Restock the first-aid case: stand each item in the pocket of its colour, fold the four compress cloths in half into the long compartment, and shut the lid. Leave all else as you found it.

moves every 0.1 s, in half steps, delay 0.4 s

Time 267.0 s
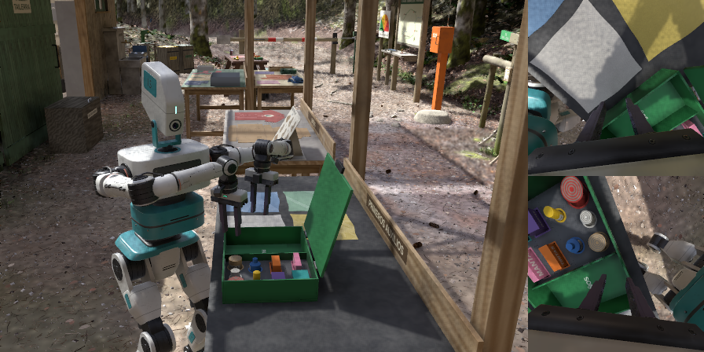C519 R474694657504599509411500546045e406635609 L498693702495599491589500454047e524648774

B500500572
B500500567
B500500560
B500500553
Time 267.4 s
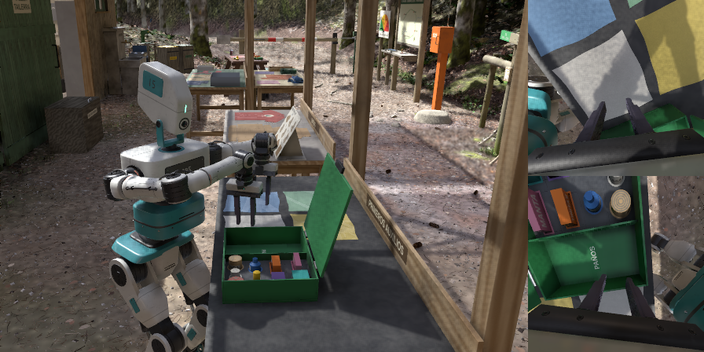C519 R486694677502599510403500524045e431635614 L498693727497599490597500476047e506648802

R500500498 B500500546
B500500537
L500500498 B500500527
B500500516
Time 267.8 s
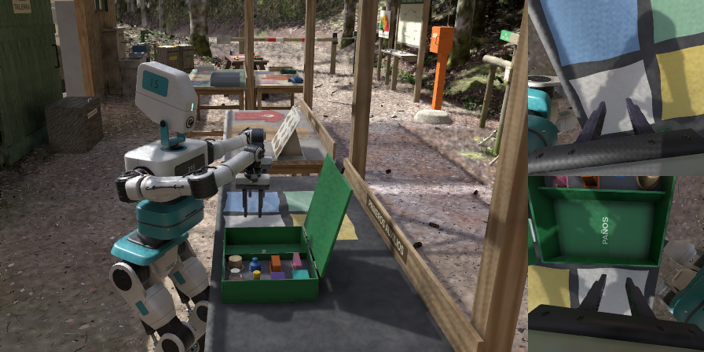C519 R491694695500599510400500504045e451635623 L494693746499599489600500496047e486648823

R498500498 L500500498
hold
hold
hold
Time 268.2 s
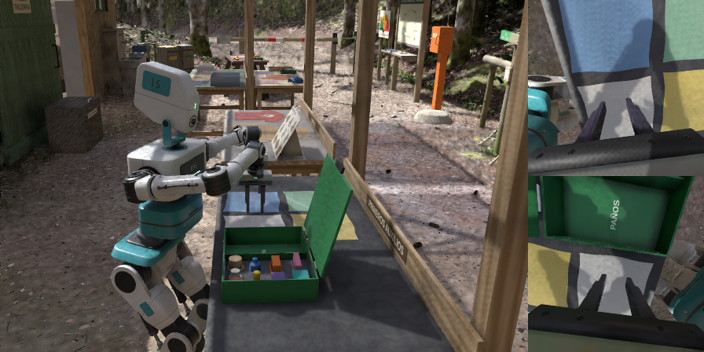C519 R493694705499599510400500494045e462635630 L490693756500599489600500506047e473648832

hold
R500526500 L500526500
R500554500 L500554500498500500500
R500564500498500500500 L500564502
R502562502 L498562502
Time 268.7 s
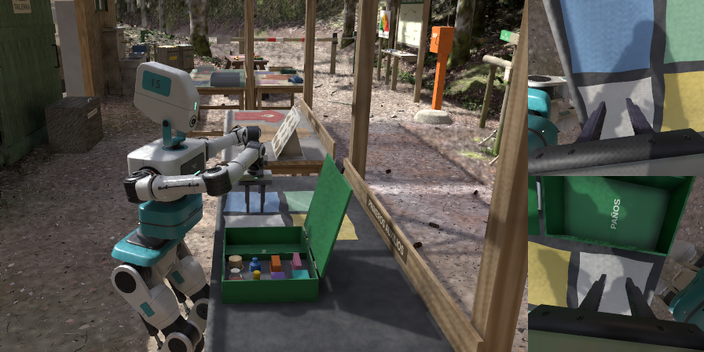C519 R493694705499599510400500494045e462635630 L490693756500599490600500506047e472648833

R500562502 L498562500
R500560500498498500500 L500560500498498500500
R500548500 L500548502
R500532502 L500532502
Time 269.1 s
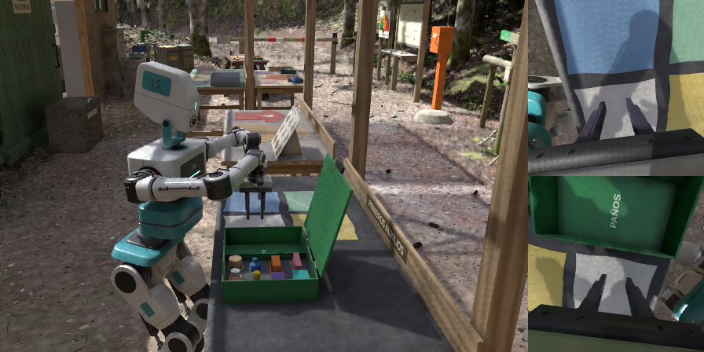C519 R493703705499600510400500494045e463639630 L490703756500599489600501506047e469650835

R500524500 L500524500
R500520500 L500522500
R500520500 L500520500
R500520500 L500518500
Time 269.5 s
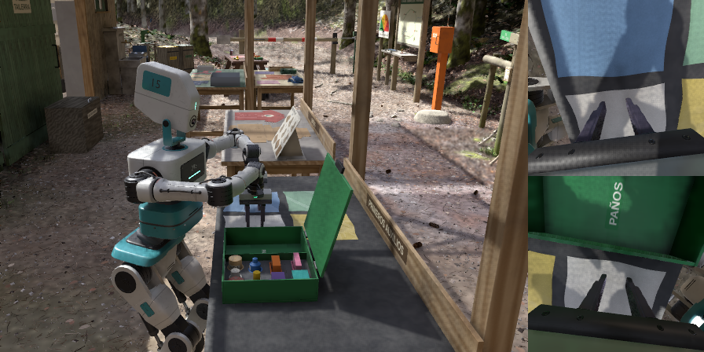C519 R493715705499600508400500493045e464645631 L490715756500599488600501507047e467652836

R500512500 L500512500
hold
hold
hold
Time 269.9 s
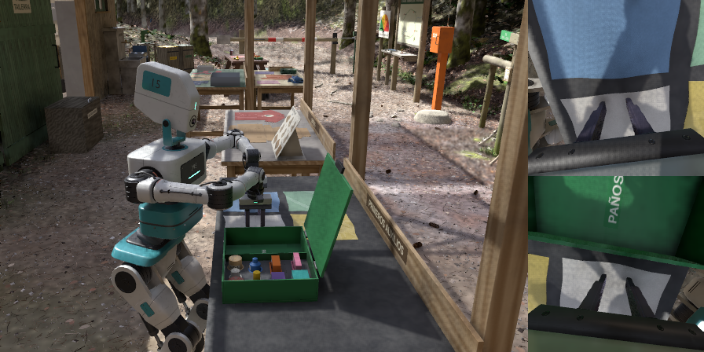C519 R493720705499600508400500493045e464648631 L489720756500599488600500507047e467653836

hold
R500502500 L500502500
R500504500 L500504500
R500504500 L500506500
hold
R500504500 L500504498
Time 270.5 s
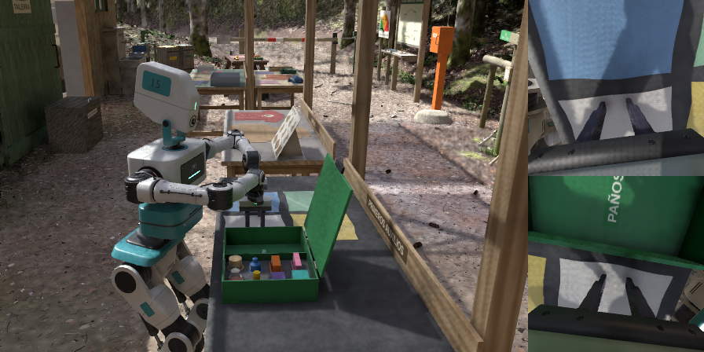C519 R493722705499600508400500493045e464649631 L490722756501599488600500507047e467653836

L500504498500500500497
hold
R500502500
L500504498498500500509
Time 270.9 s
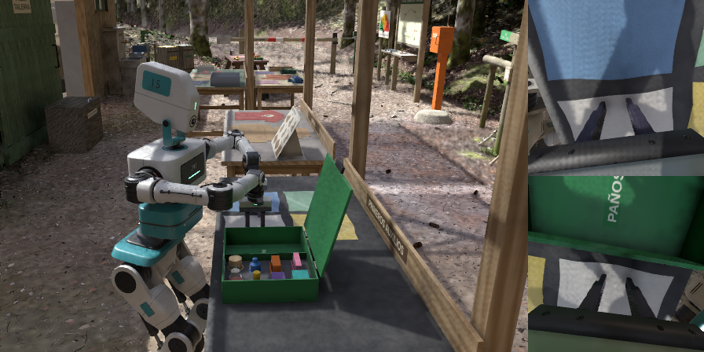C519 R493723705500600508400500493045e464649631 L490723756500599488600500507047e467653836

hold
L498504500500502500500
hold
hold
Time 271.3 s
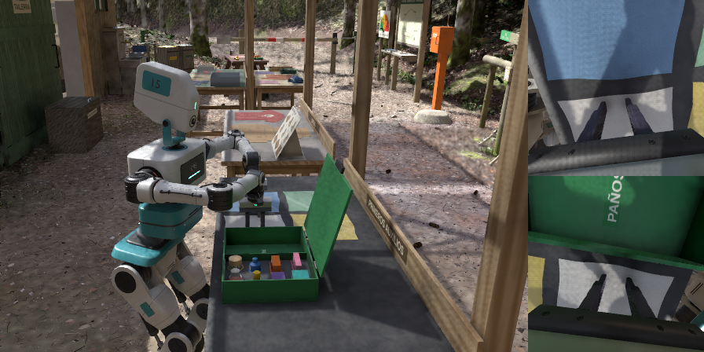C519 R493723705500600508400500493045e464649631 L490723756501599488600500507044e467653836

hold
R500504500
hold
hold
R500506500
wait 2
R500504500500500500493 L498506500500500500493
hold
L498504500
R500506500500500500504
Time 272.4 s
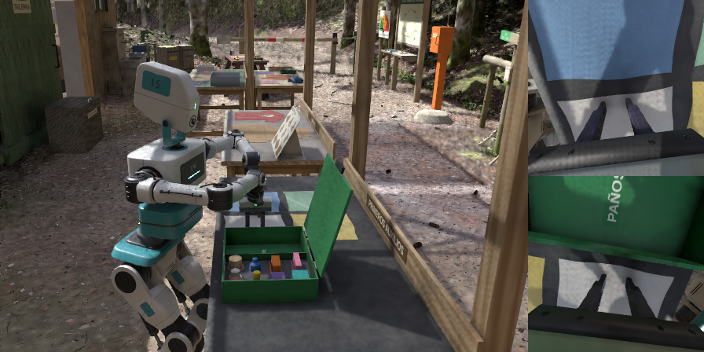C519 R493723705500600508400500493045e464649631 L490723756501599488600500507045e467653836

hold
L502506500
R502506500502500500494 L502506500500500500494
hold
R502504500
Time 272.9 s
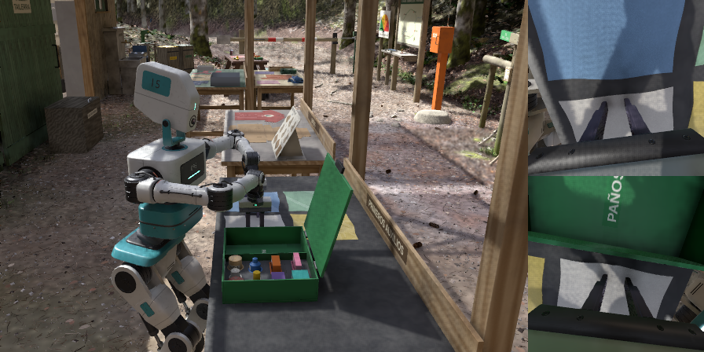C519 R493723705500600508400500493039e464649631 L489723756501599488600500507039e467653836

hold
R500506500500500500494 L502504500498500500494
hold
L502506500
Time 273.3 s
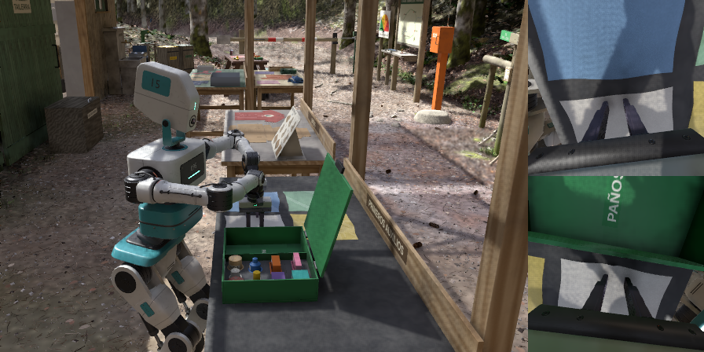C519 R493723705500600509400500493034e464649631 L489723756501599488600500507034e467653836

hold
R502504500500500500494 L502506500500500500493
hold
R502506500
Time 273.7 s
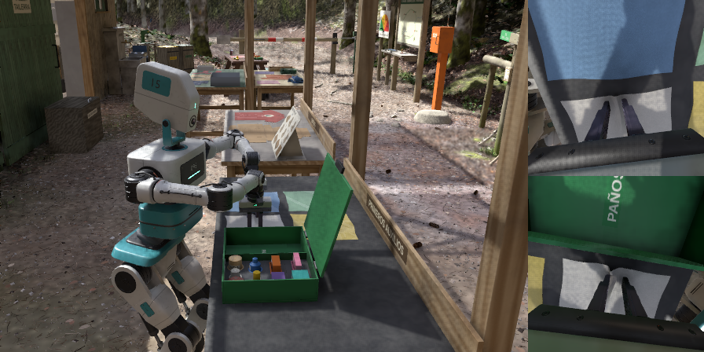C519 R493723705500600509400500493028e464649631 L489723756501599487600500507028e467653836

hold
R502506500500500500495 L502506500500500500495
hold
hold
R500504500
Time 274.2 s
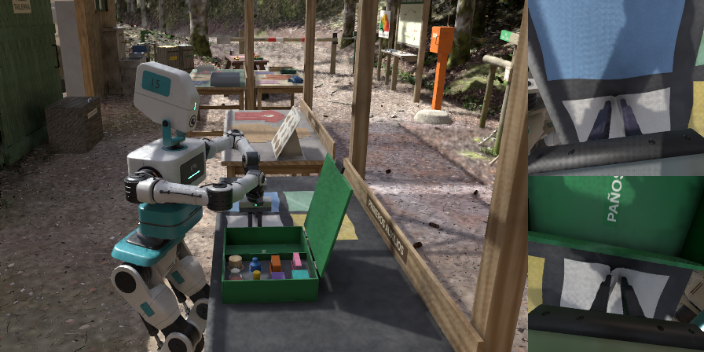C519 R493723705500600509400500493022e464649631 L489723756501599488600500507022e467653836

R500504500500500500493 L500506500500500500494
hold
R502506500
hold
R502506498500500500495 L500506500500500500495
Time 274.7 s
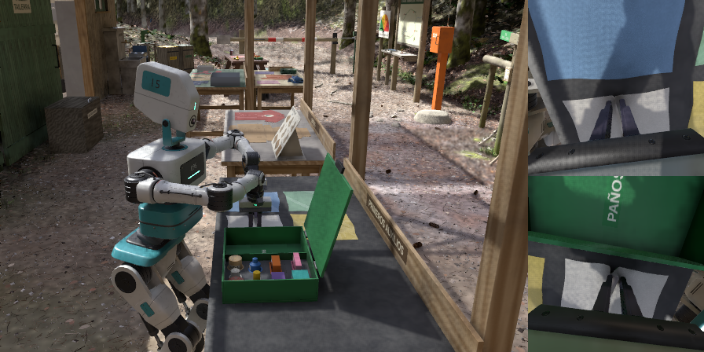C519 R493723705500600508400500493018e464649631 L489723756501599488600500507018e467653836

hold
R500504500500500500497 L502508500500500500497
hold
R502506500 L502506500
hold
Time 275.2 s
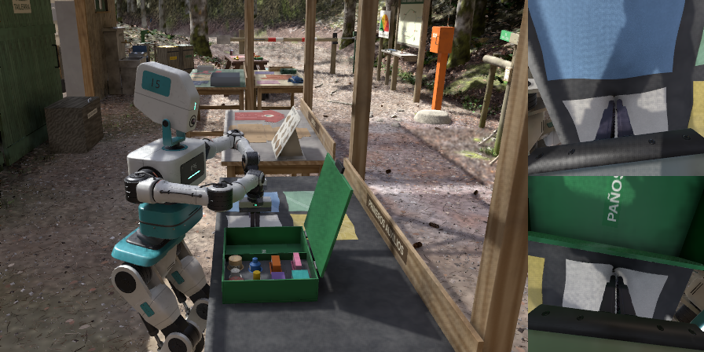C519 R493723705500600508400500493004e464649631 L489723756501599488600500507006e467653836

L502506500500500500497
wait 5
R502492498 L502492500
R504478499502502500500 L504478501
R506470501 L504470501
R506468501 L504468501
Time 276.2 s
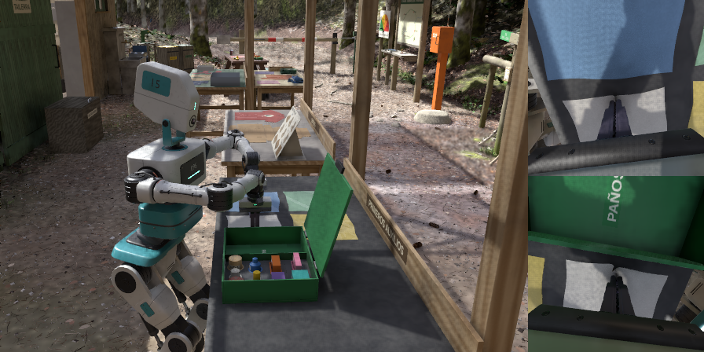C519 R493723705500600508400500493002e464649631 L489723756501599488600500507002e467653836

R504466499 L506466501
R505462497 L506462499
R505454497 L505454497
R507450495 L505450497
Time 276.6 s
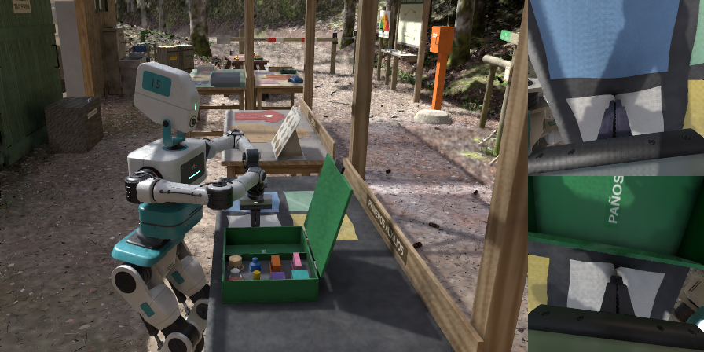C519 R494719705500600509400500494002e464648631 L490719756501599488600500507002e467652836

R507450495 L505450495
R505450495 L505450495
R505448495 L505448495
R505448495 L507448495
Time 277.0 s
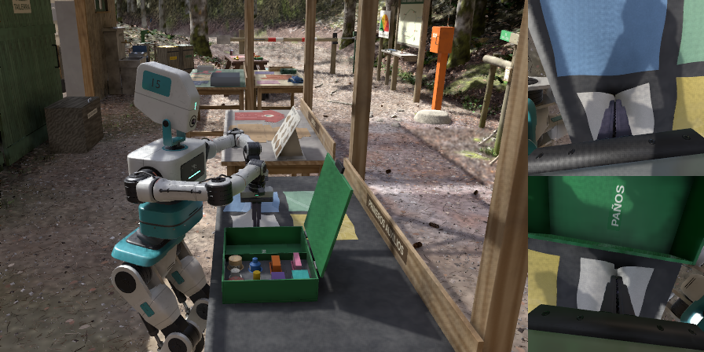C519 R495710705500600509400500494002e464643631 L491710756501599488600500507002e468651836

R505448495 L507450495
R507452495 L505454497
R505472497 L502470498
R500492500
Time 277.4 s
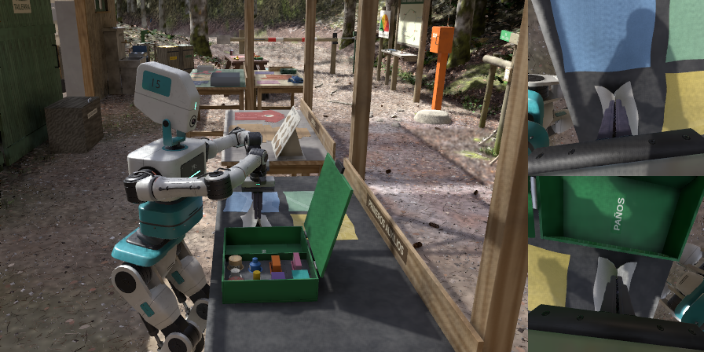C519 R496699704500600509400500494002e463638631 L492699755501599488600500507002e472650833

R500500500
L500502500
hold
hold
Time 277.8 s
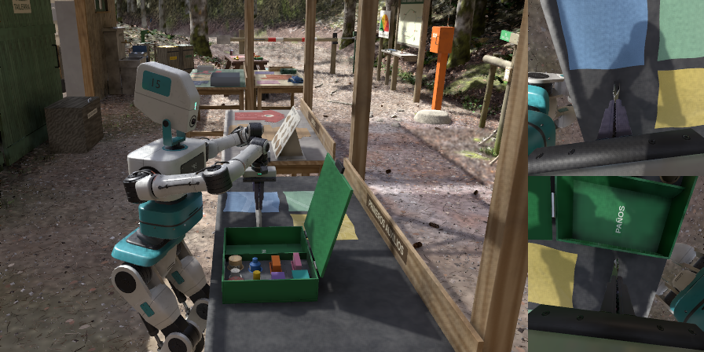C519 R497689703499600509400500493002e462633631 L493689754501599488600500507002e475648831

hold
hold
hold
hold
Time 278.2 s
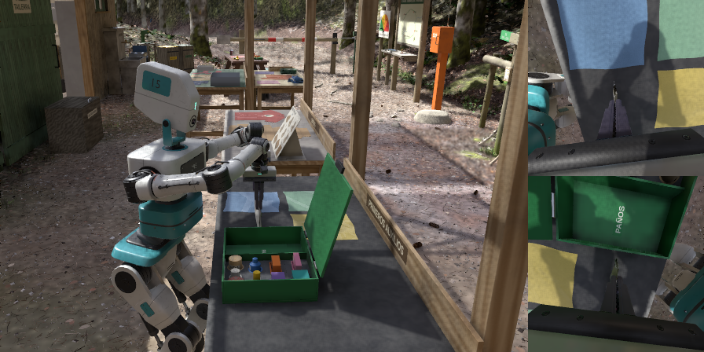C519 R497689703499600509400500494002e462633631 L493689754501599488600500507002e476649831

hold
hold
hold
hold
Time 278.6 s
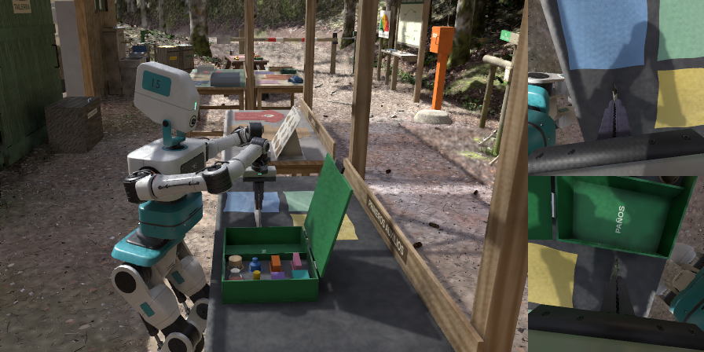C519 R497689703499600509400500494002e462633631 L493689754501599488600500507002e476649831

hold
hold
hold
hold
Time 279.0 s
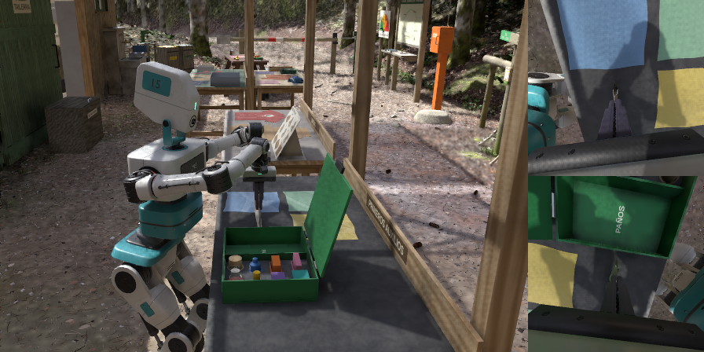C519 R497689703499600509400500494002e462633631 L493689754501599488600500507002e476649831

hold
hold
hold
R491500494498510500500 L513500494502510500500
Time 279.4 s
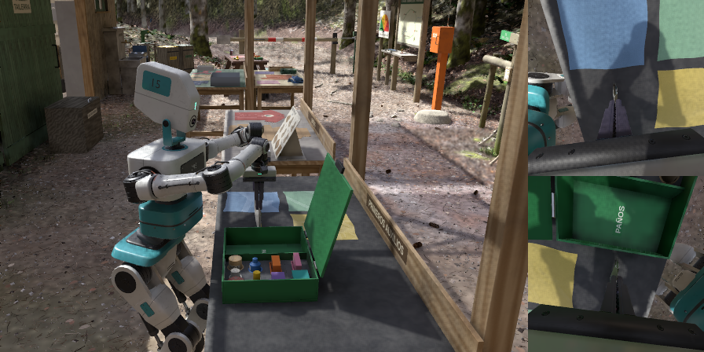C519 R497689703499600509400500494002e462633631 L493689754501599488600500507002e476649831

R482498487498522500500 L524500488502522500500
R480498484500528500500 L529500485502528500500
R480500488502528502500 L529500485502530498500e526500476
R479500490500528502500 L531500485502528498500e528498476
R477500492500528500500 L529500483502528498500e529500475
R479500492500530500500 L528500480502528498500e529502473
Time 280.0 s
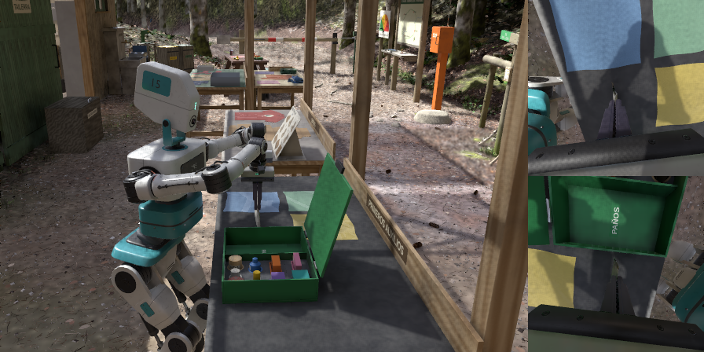C519 R495689702501600508400501502002e462632629 L496689753499599488600500499002e479649828

R481498493500530500500 L528498478502528498500e529502473
R481498495500528500500 L528498478502528500500e527502470
R480500497500528500500 L528500478502528500500e527500470
R480500497500528500500e497498495 L526500476500530498500e521490471
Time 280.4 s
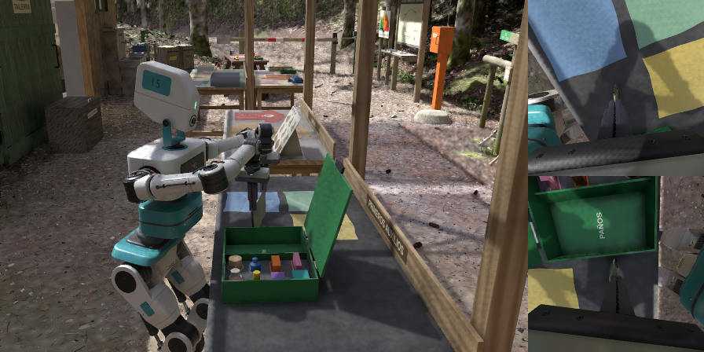C519 R490689700502600509403500523002e460631625 L502689749497600490597500477002e485649823

R482500497502528500500e493490493 L527500474500530498500e517482474
R482500499502528500500 L525498472500528498500e519478471
R482500499500528500500 L523498472503528496500e520480469
R484500499500528500500 L524500470503528496500e520484467
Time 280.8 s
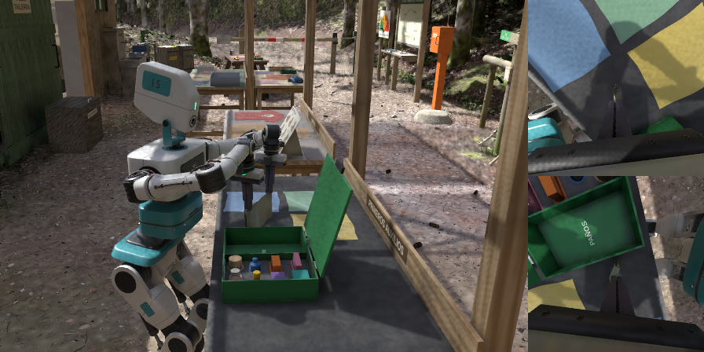C519 R486689698504600508410500544002e458629623 L509689744495600493590501457002e491649816

R487500496500528500500 L525502464502528498500e521484463
R487500494500528500500 L523502459502528498500e522480457
R487500492502528500500 L522500457501528496500e520484457
R487500492502528498500 L520500455501528496500
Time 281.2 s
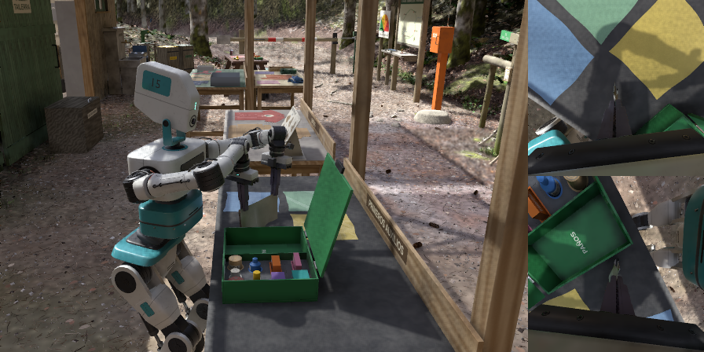C519 R482689698506599508422500562002e456627621 L514689738495600495578500438002e495645809

R487502494500528498500 L518502452501528496500
R489502494500528498500 L518502452503528496500
R490502496500528500500 L516502454501528496500
R493502495500528500500 L514502452501528496500e512486453
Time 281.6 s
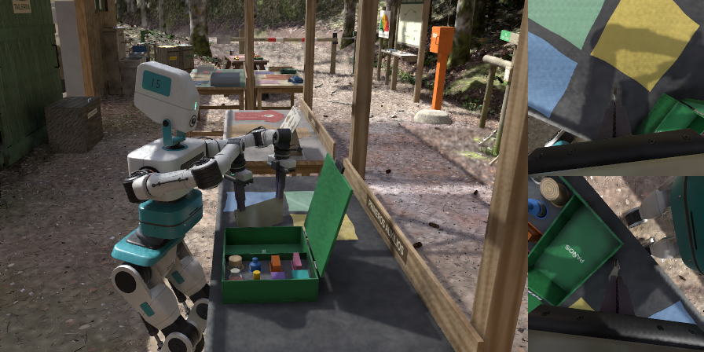C519 R479689697508599507437500578002e455625620 L519689729495600497563501422002e500642800

R492502497500528498500 L514502452501528496500e508474455
R494500497500528498500 L515500450501528496500e506478454
R496502497500528498500 L513500449501528496500
R496502497500528500500 L511502449501528496500
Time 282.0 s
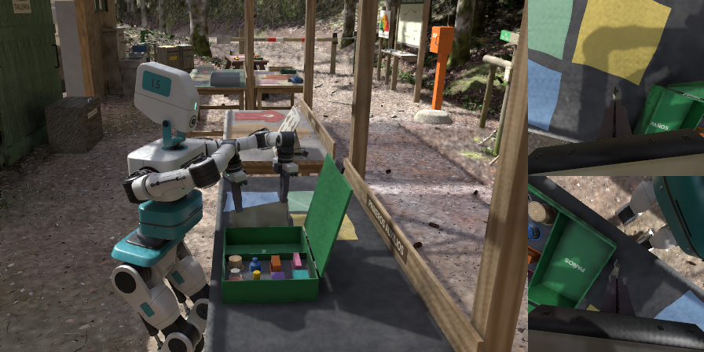C519 R477689696511599506455500589002e454623619 L522689719497600499545501411002e504641789

R496504497500528500500 L509504449499528496500
R498504489500524498500 L507506448499524496500
R500508478500518498500 L507508446501518496500
R503512460500510500500 L506514442500510498500
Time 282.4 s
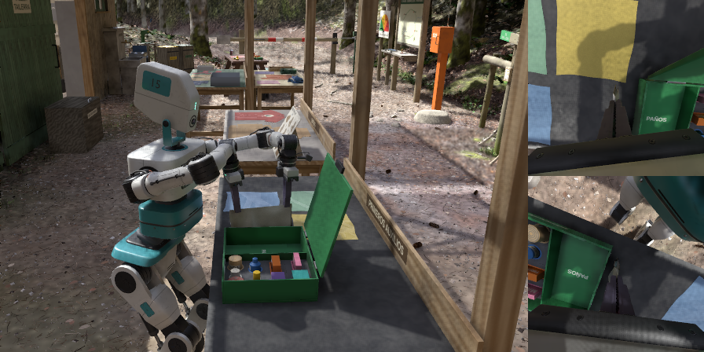C519 R476690695514599503475500597002e453620619 L525690708499600501525501403002e505637778

R504518444 L507518438
R503522438 L505522438
R500522439 L504522440
R501524445 L505524448
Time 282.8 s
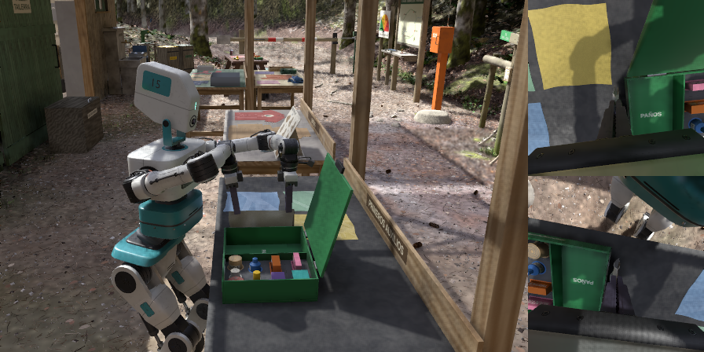C519 R476691693516599501493500600002e452619618 L527691696501600501507501400002e506637767

R502526454 L506526456
R501528462 L504528462498500498500
R500530465 L504528466
R501530468 L503530468
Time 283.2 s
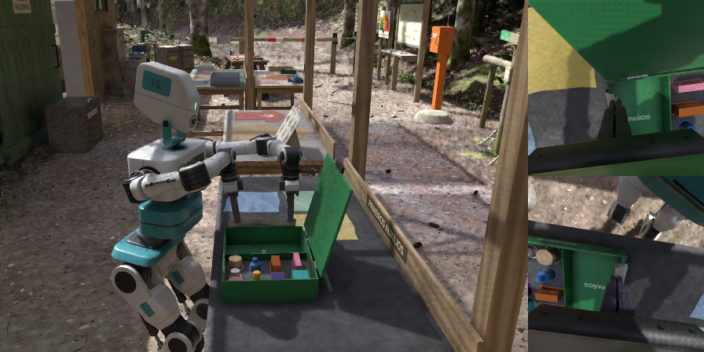C519 R476695680515599501495500600002e446623607 L527696683501600501506501400002e505639753

R501530470 L503530470
R501530470 L503530470
R499532469e481510480 L503530470
R499532469e481512480 L503532470
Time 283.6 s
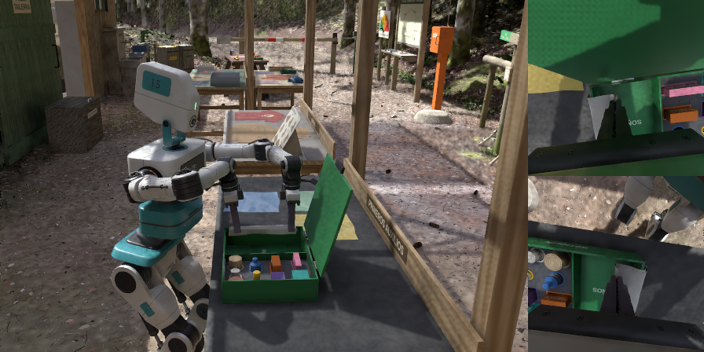C519 R477701671515599501495500600002e441628600 L528702674501600501506500400002e503641744

R501530470 L505530470
R501528472 L505526470
R500526474 L502524474
R500522476 L502522476
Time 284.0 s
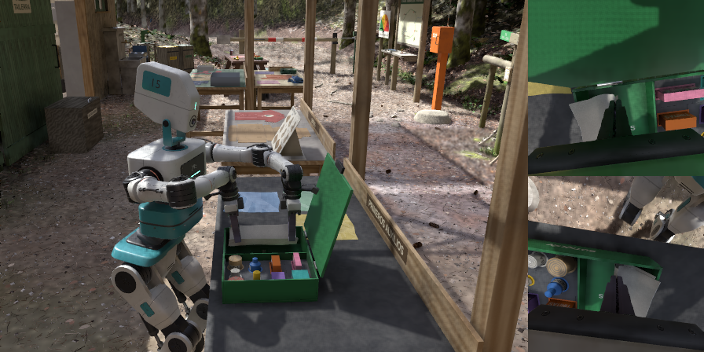C519 R477708664515599501495500600002e438632595 L528708667501600500506500400002e500645737

R500520478 L504520478
R500518478 L504518478
R499518480 L503518480
R498512487 L502510488
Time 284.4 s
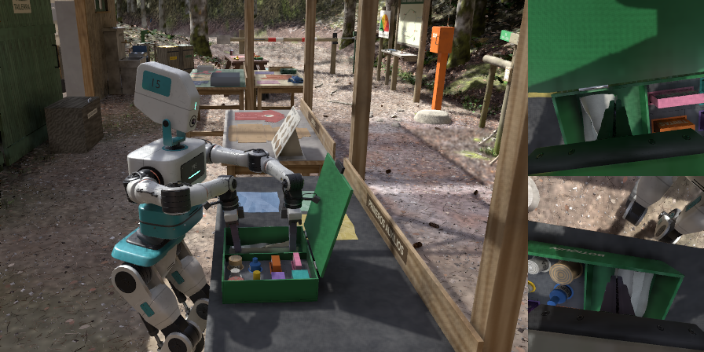C519 R478714658515599501495500600002e434636592 L529714661501600501506500400002e496648729

hold
hold
hold
R498502500500500500522 L502500500500500500522
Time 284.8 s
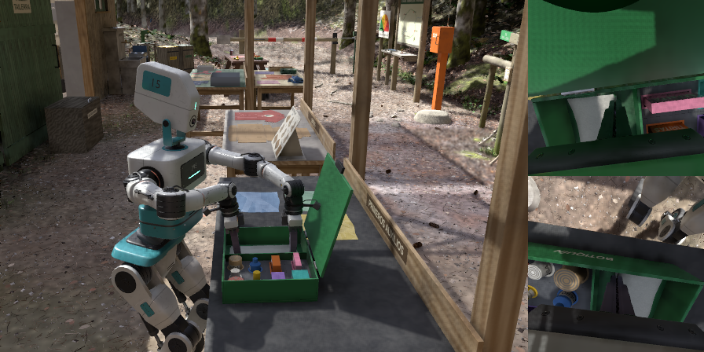C519 R478718653515599501494500600002e431638589 L529719656501600500506500400002e491650722

hold
hold
L504502501
hold
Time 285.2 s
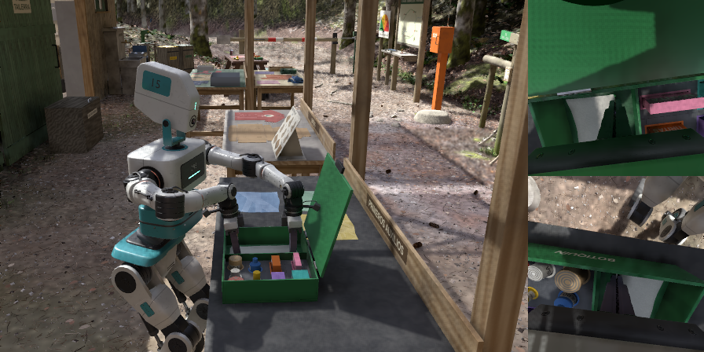C519 R478718653516599501495500600002e430639589 L529719656501600500506500400002e491650721

hold
hold
hold
R504480503 L498478502500500498500
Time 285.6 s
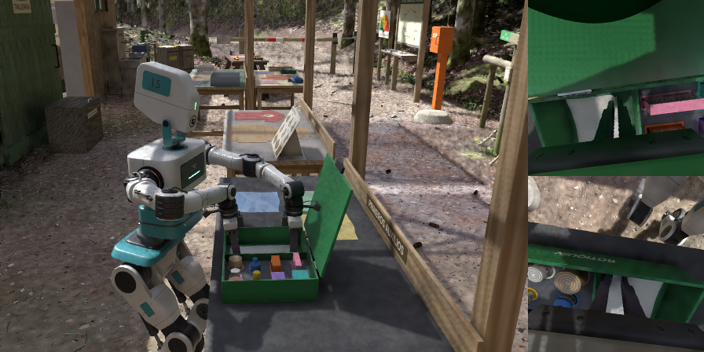C519 R478719653516599501495500600024e430639588 L529719656501600500506500400019e491650721

R505462507500500498503 L495458503
R504452513501500496500 L496450510499502496500
R501452516501500494506 L499452516499502496506
R502448523499500492500 L504448525501500494500
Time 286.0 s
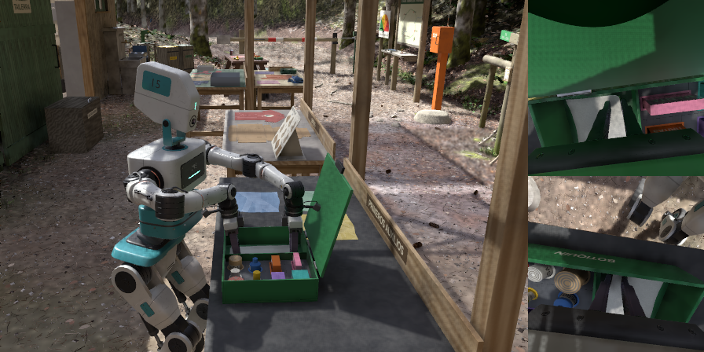C519 R478718653515599501495500600024e430639589 L529719656501600500506500400024e491650721

R503446529499500492505e509464516 L503444529501500494511
R504444533501500492500 L503444531501500492500
R505448531501500492500 L503448531501500492500
R503470519 L501468518
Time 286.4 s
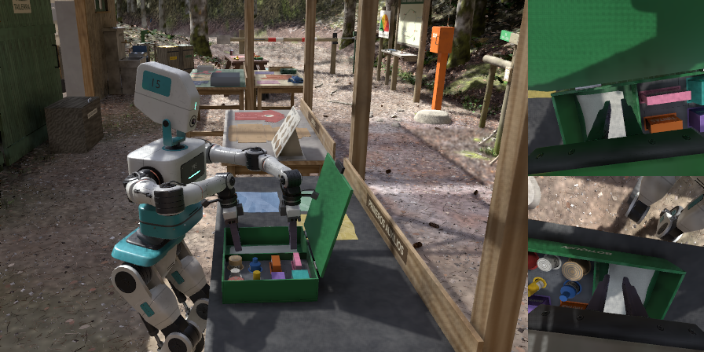C519 R478708656519598501495500600030e430635589 L529708659505600500505500400024e494645726

R501490506500500498500
hold
L500502500
R500500502500498500503 L499500504500500500503
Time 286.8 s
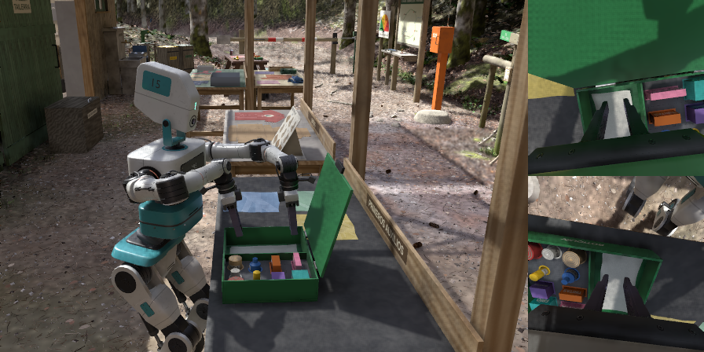C519 R479696663525597501495500600035e432627593 L530696665511599500505500400035e498638735

R499496508496486499500 L500498514
R498492514492472499506 L498494524500502498504
R499490518490464500500 L497492528501504496500
R497490518490464500503 L497492530501502496503
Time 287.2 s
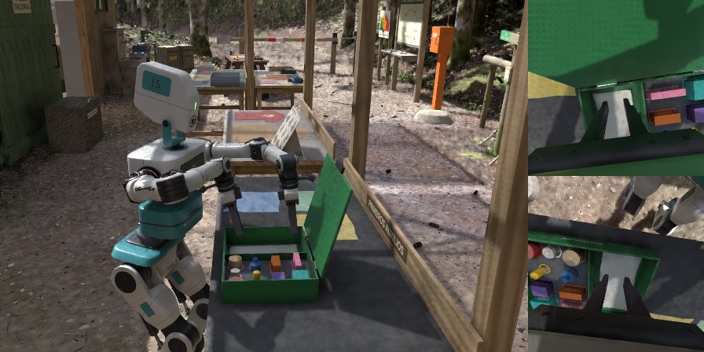C519 R479696663526597501495500600035e432627593 L530696665511599501505500400035e499637735

R497492518492466499500 L497494530501502496500
R497492520492464499500 L497494530
R501492520490464500500 L497494530500502498500
R502494523490466500500e515486517 L497494530501504496504
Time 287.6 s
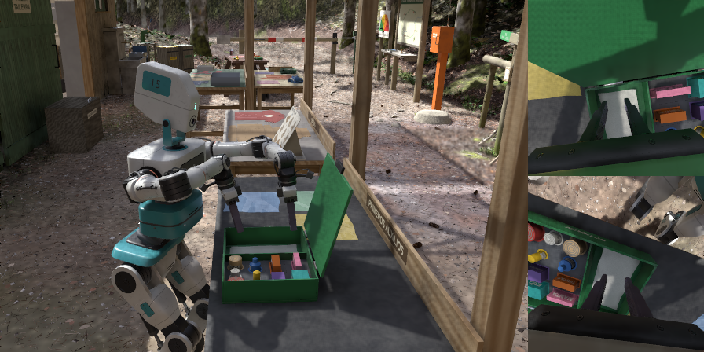C519 R479694666526597501474506596044e434626595 L529695670513599501503500400042e501637741

R504496525490466498500 L499494530
R505496529490464498503 L501494531503502496500
R507498530490464498500 L503496529
R507500530490466496500 L503498529500504498500
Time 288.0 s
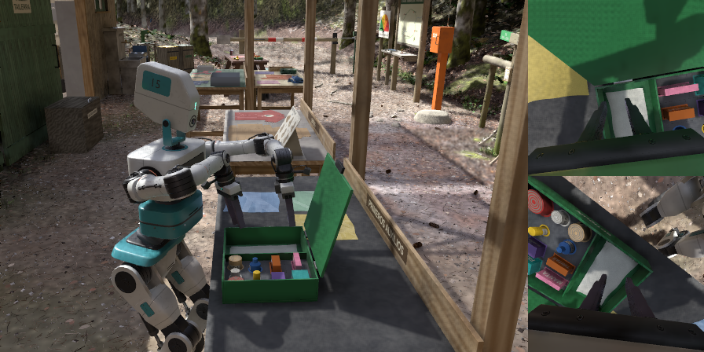C519 R479692670526597501449513585044e437625598 L529693677516599500501500400046e503636749

R509500530490466496500 L503500531500504498500
R509500532490464498500 L505500531501502496500
R509500532490464498500 L507500532
R507500530490466498500 L505500529502502498500
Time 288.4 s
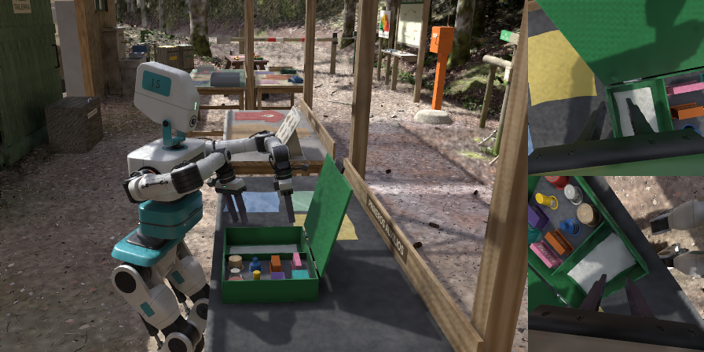C519 R480692676527596501428520567045e442622603 L529692683518598501500501400046e504635756

R507500530490466498500 L505500529502504498500
R509500532490466496500 L505500529501504496500
R509500532490464496500 L505500531501502496500
R509500530490464498500 L505500531
